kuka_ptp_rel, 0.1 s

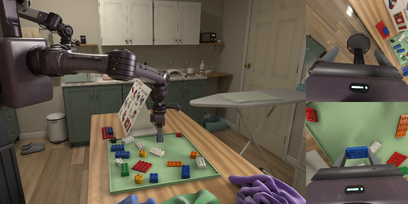R joints 90 87 -107 92 -73 -1 -25, 383 -521 69, 1 -1 -100, -87 -50 0, 63. L joints 163 19 -128 119 -48 55 -173, 370 66 370, 0 0 -100, 0 -100 0, 110. Torso joints 739. Base. Camera -440 -956 497, 84 48 -27, 49 -87 -1

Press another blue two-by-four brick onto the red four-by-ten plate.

R: PTP_REL {A1 -0.58, A2 0.36, A3 0.47, A4 4.37, A5 -0.05, A6 -1.14, A7 2.93}
R: GRIP(54.5)
